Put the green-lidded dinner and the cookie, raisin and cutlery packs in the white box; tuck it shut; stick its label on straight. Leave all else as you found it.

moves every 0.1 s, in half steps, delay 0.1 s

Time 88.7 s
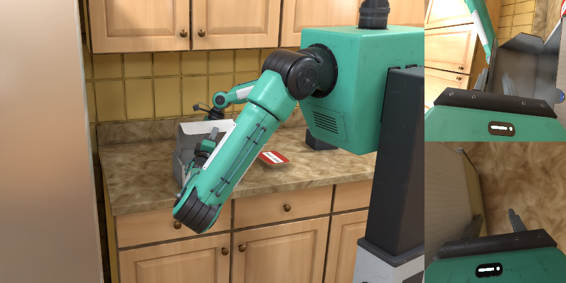C520 R494657669464593488470500595060e598575650 L505628628524467591488592536034e493628487

L503518501466486485500
L504518498466484485500
L504514498467482487500
L504512498467482487500
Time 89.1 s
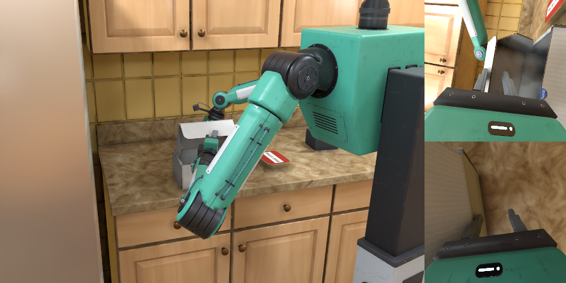C520 R494657669464593489470500595060e598575650 L505632628511487599495599514034e498629481

L504510498467482487500
L504510498466482490500
L502510499465482492500
L503508501465482492500
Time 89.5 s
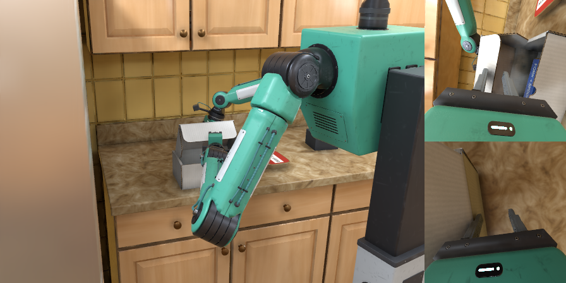C520 R494657669464593489470500595060e598575650 L505634627497510599503599490034e507634480

L503508501465482492500
L504508498465482492500
L503512496464484495500
L505516496464484495500e523522544
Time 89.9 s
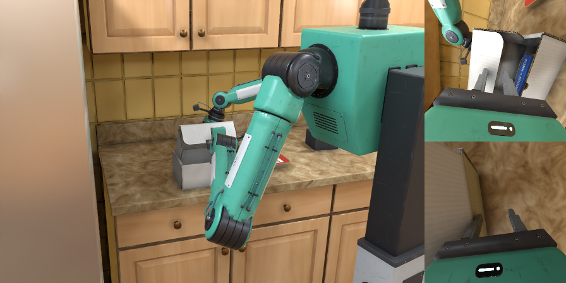C520 R494657669464593489470500595060e598575650 L505636627486534593511594467034e513638485

L507520492465484497500
L507524488463484498500
L508530485462486496500
L508530485464490495500
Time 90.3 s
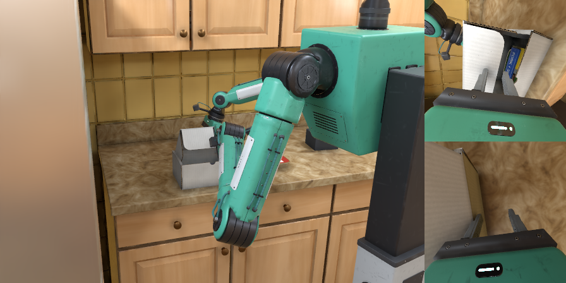C520 R494657669464593489470500595060e598575650 L506641624477557579518582446034e518642493

L510534484468494493500
L510536484475498494500
L508538485485502496500
L508534489
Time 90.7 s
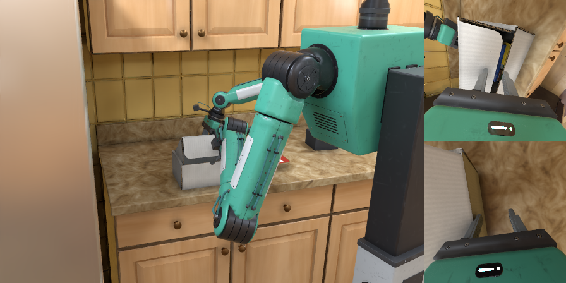C520 R494657669464593488470500595060e598575650 L507648620477570568522572434034e518642496

L506520495
hold
hold
hold
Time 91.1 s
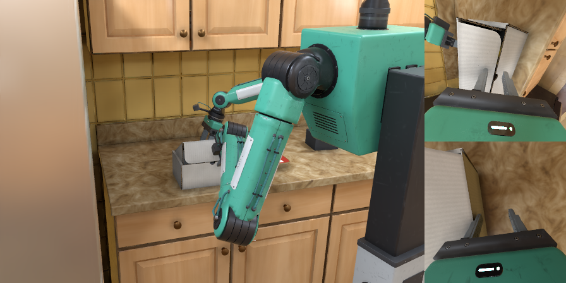C520 R494657669464593488470500595060e598575650 L508650619478570567522571433034e518642494

L502500508
R504496500 L499500512
R508476503500502496500 L501500511500500500500
R511448504498502492500 Le505502511
R512416497496500487500
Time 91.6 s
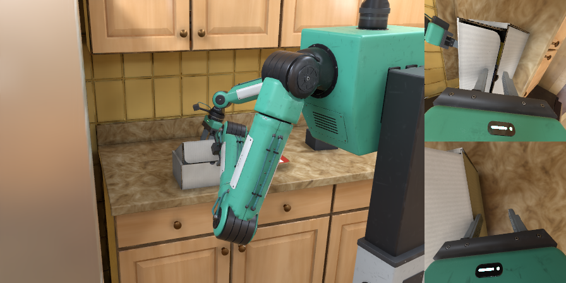C520 R495654669466593489471501596060e599572652 L507651620478571567522571433034e518642495

R515404484492498484460e493440508
R512412452491498482460e488440503
R510428424490498483460e484448499
R508442405489498481471e482466491
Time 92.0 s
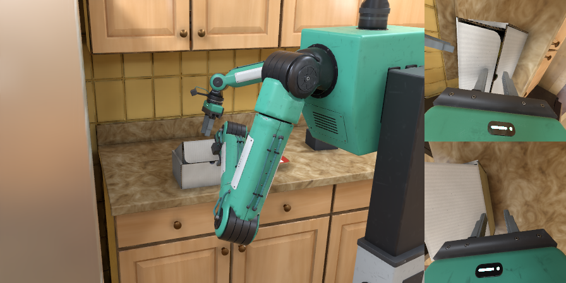C520 R497637663477596484470509595020e597560654 L507651620478571567523571433034e519643495

R509456403489498481500e475476485
R511484404489498481500e473490480
R513508412492498484500
R515530429495498489500
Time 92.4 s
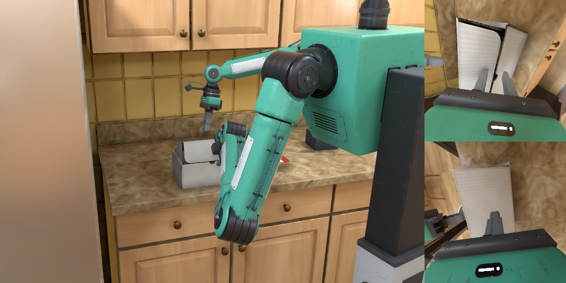C520 R498630644490597476471520594000e593556651 L507650620478570567522571433034e518642495

R515536448
R515532466502500499500
R512528474503500501500 L503498496
R512528474505498502500 L510488475
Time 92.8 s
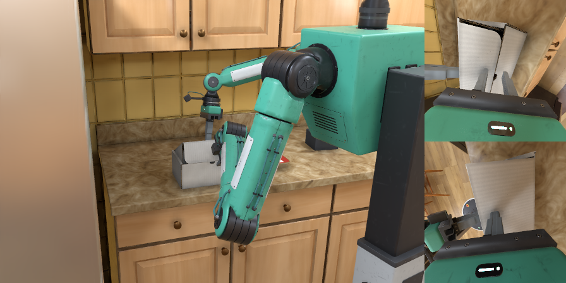C520 R500637634493597476472521594000e593559650 L507651620478571567522570433033e518642495

R510530475508498503500 L519478451
R511528477511500504500 L521474432
R509528478512500506500e496498495 L514476427498500501500e500486440
R508530480514500506500 L483482437492500497500e477482458
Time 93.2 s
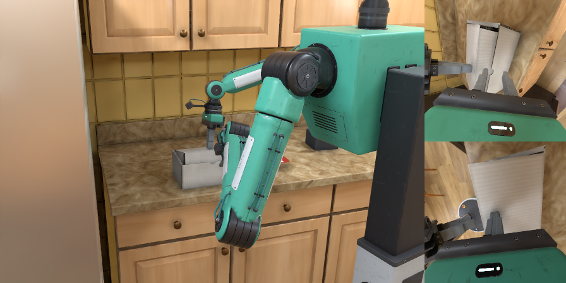C520 R501643630491598482471514595000e594559650 L510647610478571567522571433034e519640484

R508532485516500506500 L447488450484500494490e446474479
R506530488512500503500 L418492453476500492500e421464492
R503526492510500502500 L407492454472500492500e416460500
R504522494508500503500 L414486468474500492500e422464518
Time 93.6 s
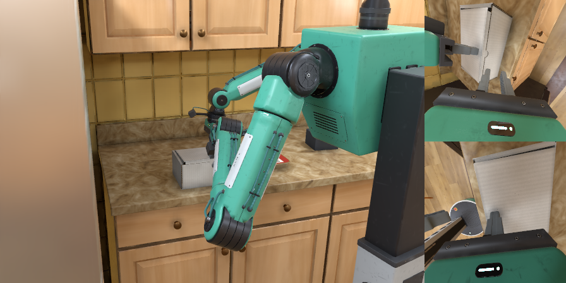C520 R502650627488599492471504596000e592559649 L498645599481580558526561425024e505633480

R506518495506500504500 L424482485476500492500e431470536
R506510495 L423476497474500492500e429472552
L413470500472500492500e427468560
L408466493472500492500e428462557
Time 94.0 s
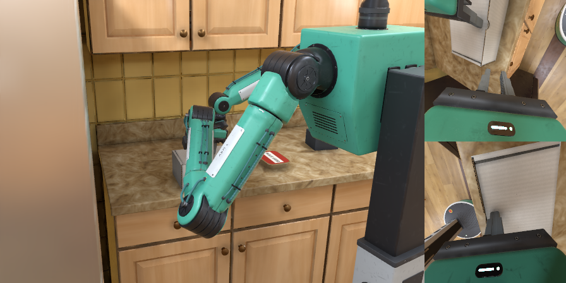C520 R502652627486599496471499596000e592559649 L480641596486590542529544415024e491627488

L413466486474500492500e437460548
L433470486480500494500e453466536
L455478490488498497500
L480488494493500499500
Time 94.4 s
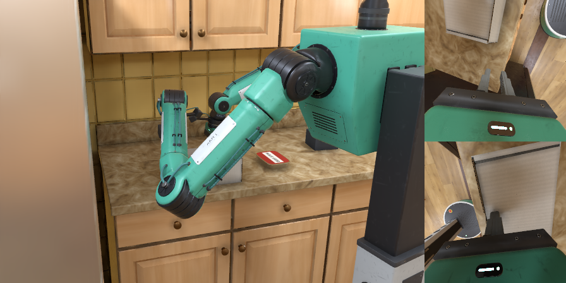C520 R502652627486599496471499596000e592558649 L463635594491596526531528409024e481620495

hold
L502498499
hold
R505502497 L504498503500500500476
R505480497499500498500 L514496520499500498500e486492522
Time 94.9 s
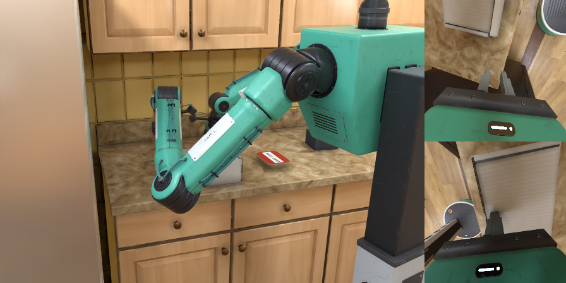C520 R502652627486599496471499596000e592558649 L462634593492597525531526408024e480619496

R508452498 L525494539496500495500e478484542
R513428505 L538492561492500493500e471478569
R526428512501500502524 L550492580491502491500e466468587
R546454522504498505500 L555492591491502491500e465462597
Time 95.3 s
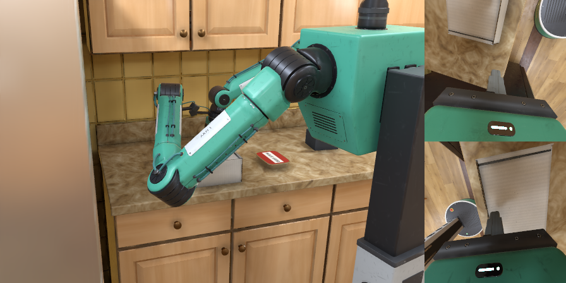C520 R503642627486599496471499596000e595550652 L467634603496598521532521408000e474615509

R566482535510498506500 L556490593491502491500e473464602
R583498544514496511500 L556490593492500488500e488468608
R594500548518496514500 L556490593492500488500e494466607
R600500552520494515500 L556490593490502489500e509472611
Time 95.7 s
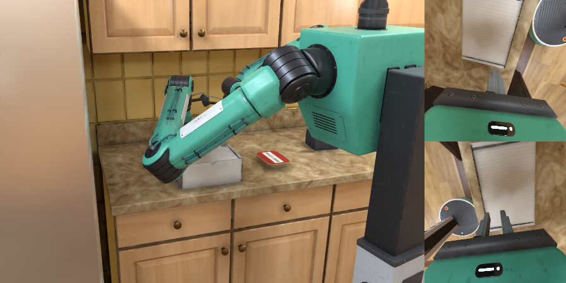C520 R517638635480598504469490595024e609542661 L478632623503599514532512406000e471607530

R600500552520494515500 L556490593491502491500e515472610
R598498553522496514500 L554490589493502490500e519468604
R598500551522496514500 L546492578493500490500
R598498551522496514500 L536494560494500492500
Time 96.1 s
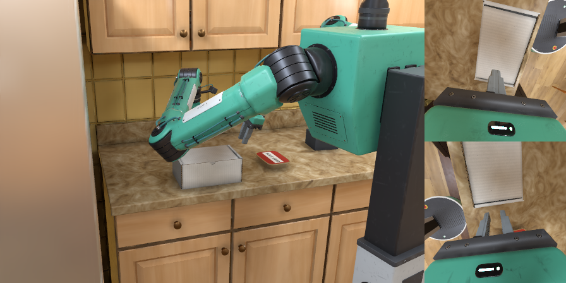C520 R537638646469593519468472590024e627536669 L488631642510599507532504405000e474602551

R600502552520496515500 L526496541
R598500551520496515500e626538526 L514496520499502498500
R596500552522496514500e636550519
R597500553524496513500e648560509
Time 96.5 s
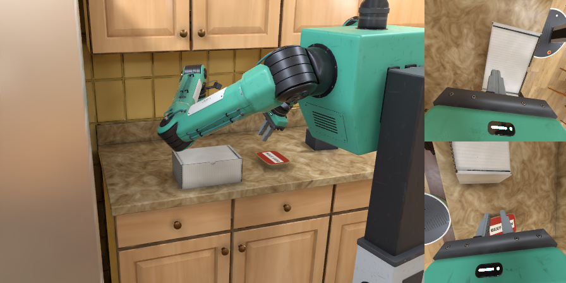C520 R557638657459586531469455584024e653542674 L492630650513599504531500405000e478600557

R595502554524496513500e640554497
R594498552522496514500e643548483 Le501498502
R594498552522498514500e645546470
R598500551524498513500e638538460 L501498497
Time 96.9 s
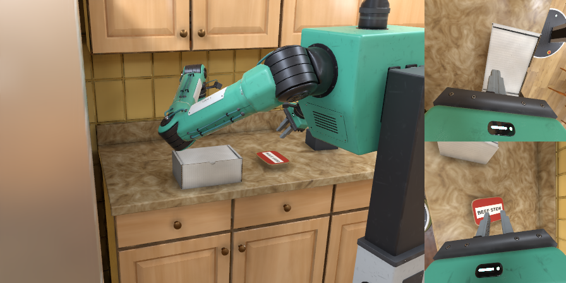C520 R577639668450575543472439574024e684553670 L493630649513599504531500405000e477600557

R597498549524498513500e626524453
R596498547522498514500e625522442
R597496544522498514500e625528429
R598496542524498513500e615520425
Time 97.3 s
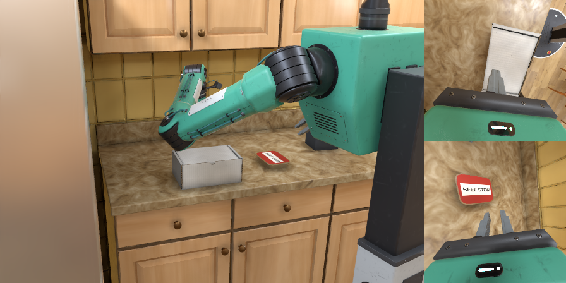C520 R598638679443562554477425563024e711558658 L493630650513599504531500405000e477600557

R600494541523498511500e596506427
R600494541523498511500e582498430
R599494539524498513500e572494432
R599494539524498513500e559490438
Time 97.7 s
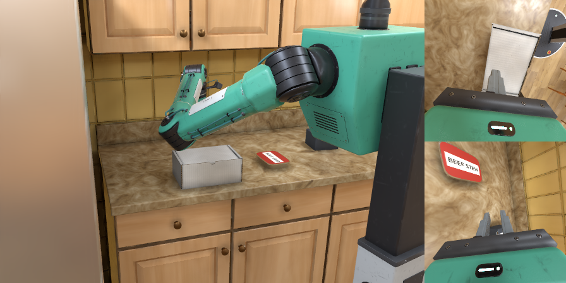C520 R619638688438548562483414549024e730558642 L493630650513599504531500405000e477600557

R601494540524500513500e546490447
R598494542523500511500e534488459
R587496542523498511500
R560498542520498508500
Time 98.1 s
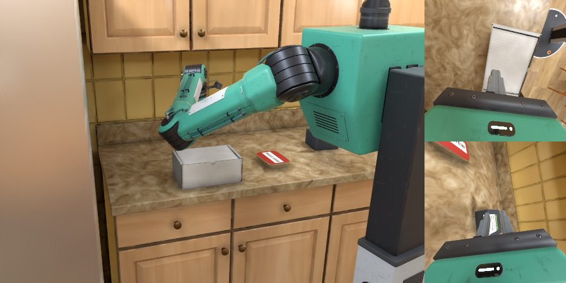C520 R640637697434531568490406534024e738555633 L493630649513599504531500405000e478600557

R534500535514500506500
R510498520
R503498505
hold
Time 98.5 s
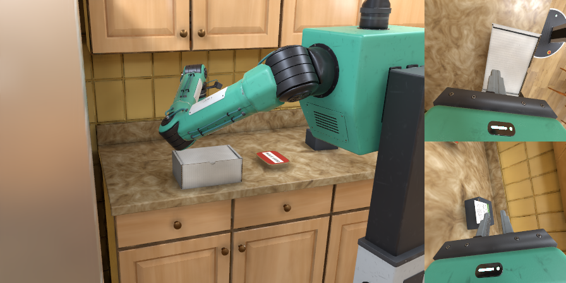C520 R646637703433523570494404526024e738556633 L493630650513599504531500405000e477600557

hold
hold
hold
R496498497 L498498496
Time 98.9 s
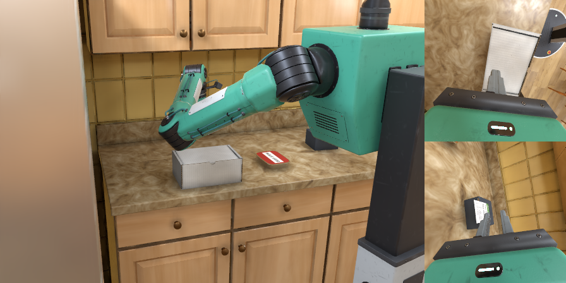C520 R647637703433523570494404526024e738556633 L493630649513599504531500405000e477600557

L496498495
R498496496503500501500
R498496496
R498498496500500500500
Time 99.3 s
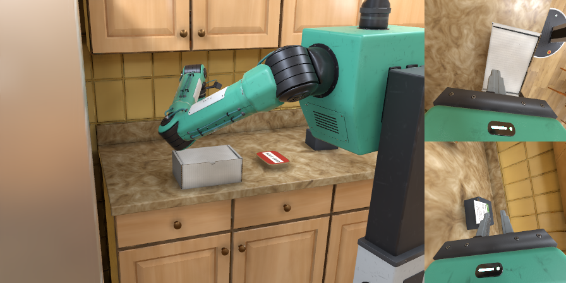C520 R646637703433522571494403525024e738556633 L492630649513599504531500405000e477600557

hold
R498508501
R494528505
R489550510
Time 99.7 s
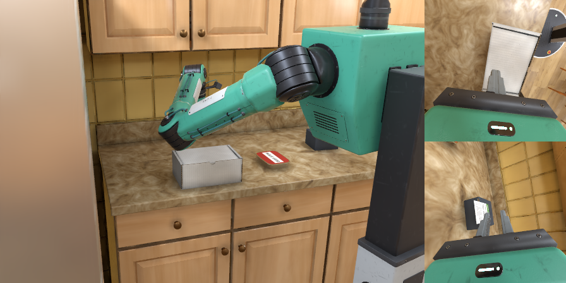C520 R646638703433523571494403525024e736557635 L492630649513599504531500405000e477600557

R486560513
R486562513
R486552513e456534539
R485538514500502500500
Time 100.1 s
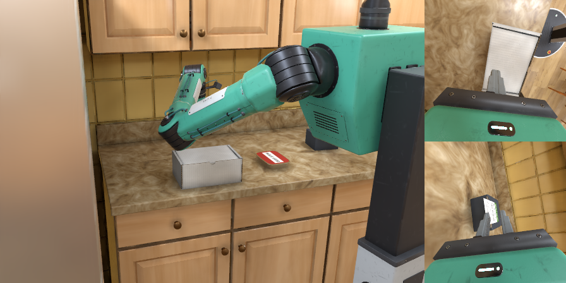C520 R644651707433522570494403525024e728565643 L492630650513599504531500405000e477600557

R484520517
R481510516
R481504516
R486502513
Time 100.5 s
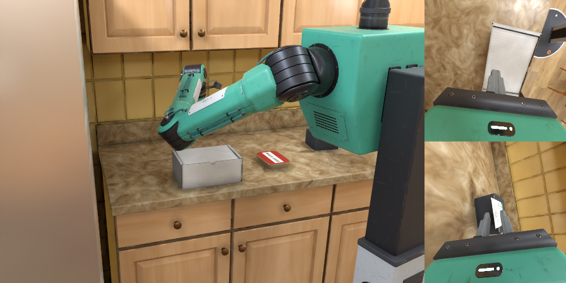C520 R640656711433522571495403526024e723568647 L492630649513599504531500405000e477600557

R492500506
hold
hold
R500496496502500499476
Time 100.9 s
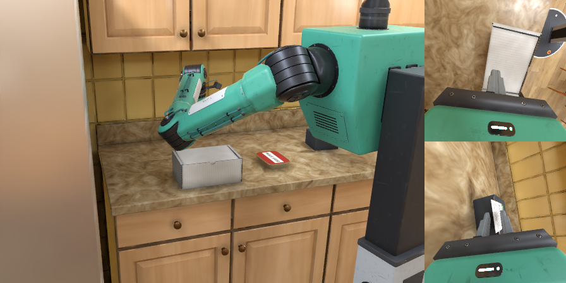C520 R639656712433523571495403526024e723568647 L492630649513599504531500405000e477600557

hold
R499498498500500500500
hold
hold
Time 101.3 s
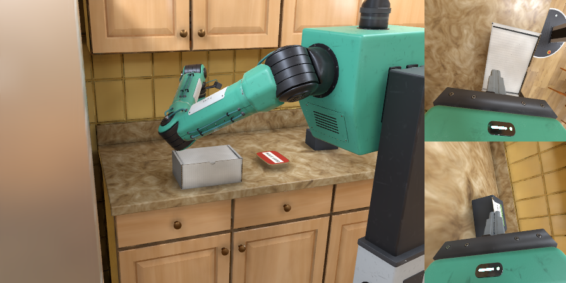C520 R639655712433521571495403524000e723568647 L492630649513599504531500405000e477600557

hold
R501500497
R501486497
R502470495
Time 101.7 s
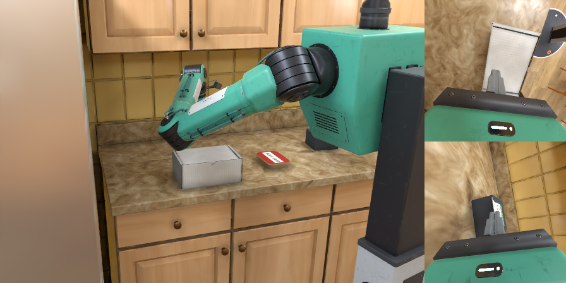C520 R639655712433521571495403525000e723568647 L492630649513599504531500405000e477600557

R504456494
R505448491
R504438489
R505436491
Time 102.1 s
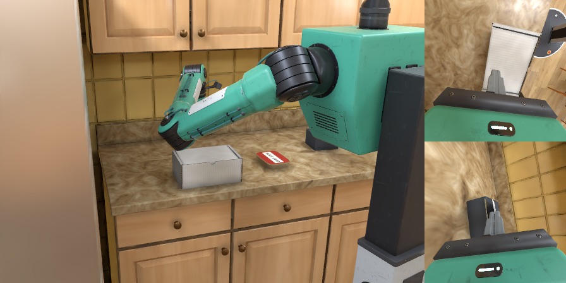C520 R639646711433522571495403525000e729562642 L492630649513599504531500405000e477600557

R505446491
R502464495
R500482496
hold
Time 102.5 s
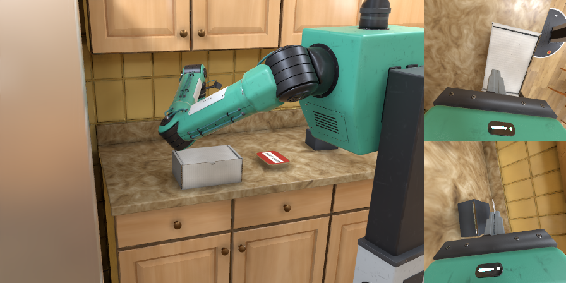C520 R640637710433523571494403526000e733559638 L492630649513599504531500405000e477600557

hold
hold
R478496477
R454494455500498500500
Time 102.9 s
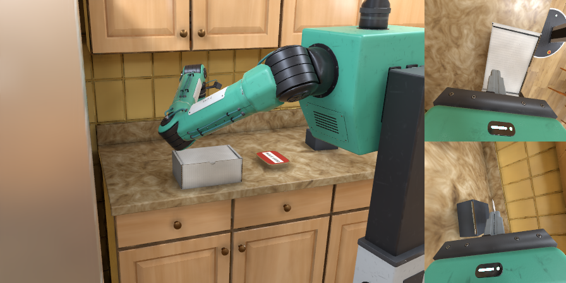C520 R640637710433523571494403525000e733559639 L492630649513599504531500405000e477600557

R433498435e475512526
R424506425
R417510420502498499500
R417514420
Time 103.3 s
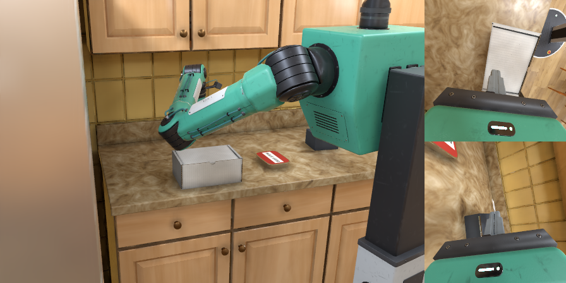C520 R626638697433523570494404526000e728562644 L492630649513599504531500405000e477600557

R418512422501498502500e445540542
R418512422e438540546
R416510423500498500500e432542544
R415506425500498500500e430546538
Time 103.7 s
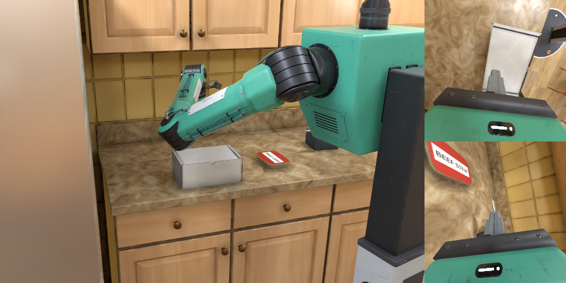C520 R609641682432522570494403525000e716571652 L492630649513599504531500405000e477600557

R423502433500498500500e432546530
R430498438500498500500e435540527
R431496444500498500500e433540523
R425492445e425540523
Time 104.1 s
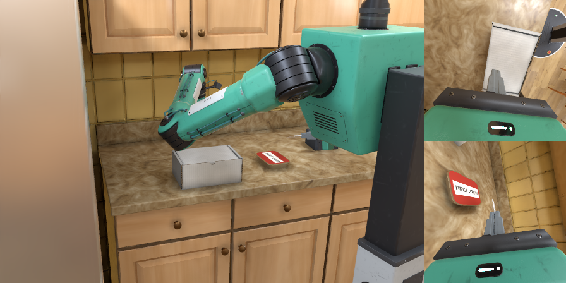C520 R593642669431523569493404525000e702580658 L492630649513599504531500405000e477600557

R413490444500498500500e414542524
R405488446e404542522
R402486449500498500500e397542516
R399484451501498502500e392538512
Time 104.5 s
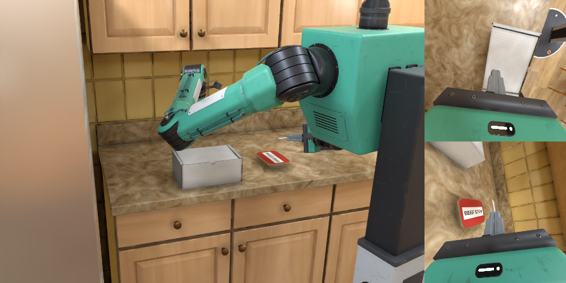C520 R575640658430523568493404526000e683589662 L492630649513599504531500405000e477600557

R397484452e392536505
R398484454502498499500e394530500 L501498497
R399484455e394526496
R400484457500498500500e395522490
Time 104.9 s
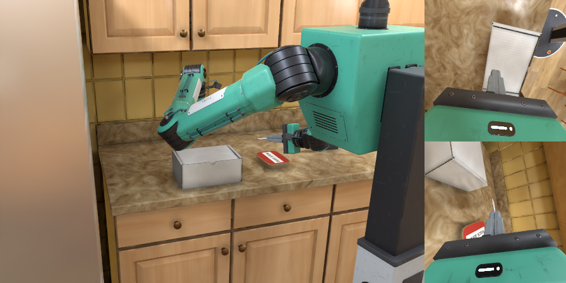C520 R553637649430523567493403525000e660596662 L492630649513599504531500405000e477600557

R398484458e396518486
R398484458500496500500e397516481
R398484458e400512477
R399488460e402510472
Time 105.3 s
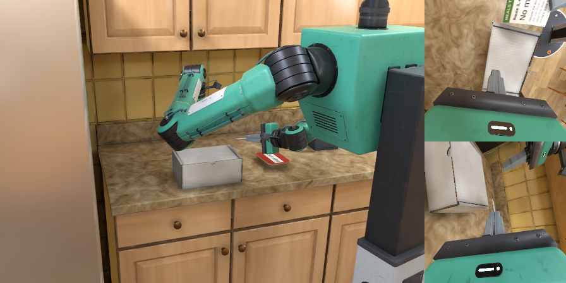C520 R532635641428523566492403525000e639600658 L492630649513599504531500405000e477600557

R399490460e401508465
R400496459500498500500e408508460
R408504462e417508458
R423516468500498500500e434510459
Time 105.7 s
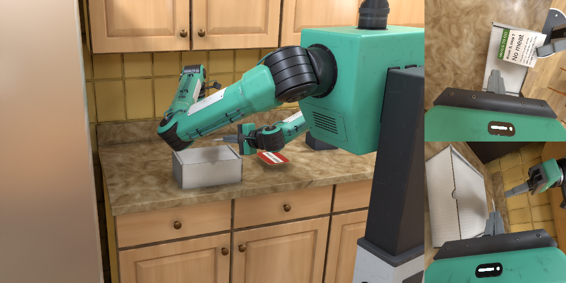C520 R510634633428523566492403525000e619601650 L492630649513599504531500405000e477600557

R453532480e459516466
R482544491e486520476 L504500498
R503544496e499518485 L505516497498500505500
R506534495 L506536495496500511500
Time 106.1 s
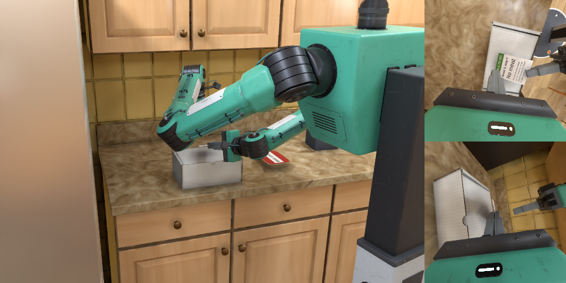C520 R501641630428523565492403525000e614605644 L492631649513599504531500405000e477601557

R505526496 L507552492495500513500
R505522496 L506554490495500513500
R504512498 L506552490497500512500
L505548491499500512500
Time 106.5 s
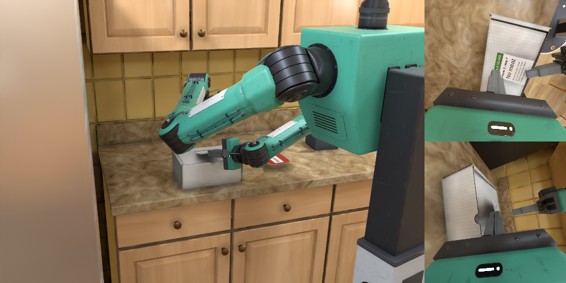C520 R501647629428523565492403525000e614607642 L493642647504600501531500405000e479604556

L504538494499500507500
L503526496
L502512499
hold
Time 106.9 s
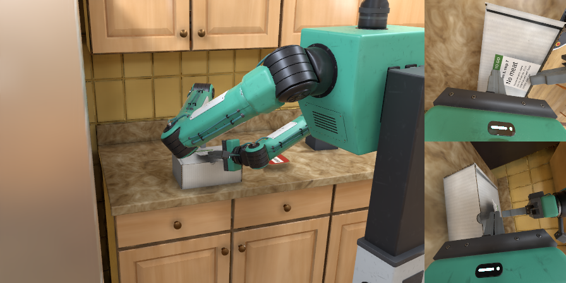C520 R501647629428523565492403525000e614607643 L493649647500600500531500405000e480606555

L504498500
hold
hold
hold
